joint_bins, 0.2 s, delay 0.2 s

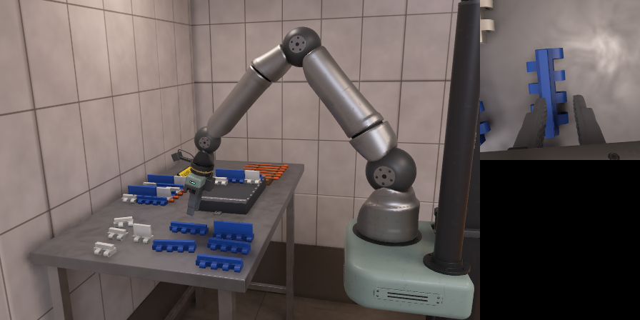R joints 20 33 15 108 -16 26 7, 588 -71 66, 26 -1 -97, -3 -100 1, 28. Torso joints 531. Base. Camera 149 1017 507, 25 -94 -24, -97 -25 -2

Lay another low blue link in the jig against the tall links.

128 128 128 128 128 128 128 65 128 128 128 128
